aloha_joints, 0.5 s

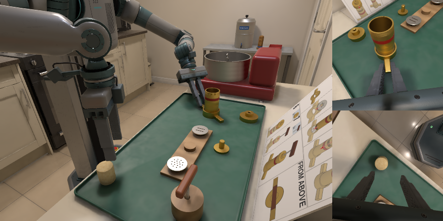R joints 70 94 -84 129 -98 78 21, 365 -504 901, 0 1 -100, -25 97 1, 72. L joints 57 26 -85 114 -146 57 39, 564 -83 826, 40 -56 -73, -81 -58 0, 18. Torso joints 715. Base. Camera 598 -867 1210, -22 86 -47, 97 22 -4
[1.000, 0.450, -1.486, 1.988, -2.552, 0.990, 0.678, 0.14, 1.222, 1.634, -1.460, 2.243, -1.702, 1.366, 0.372, 0.56, 0.715, 0.000, 0.000, 0.000]

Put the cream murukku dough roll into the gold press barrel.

[0.999, 0.449, -1.484, 1.988, -2.557, 0.995, 0.684, 0.00, 1.184, 1.703, -1.486, 2.214, -1.713, 1.301, 0.154, 0.56, 0.715, 0.000, 0.000, 0.000]
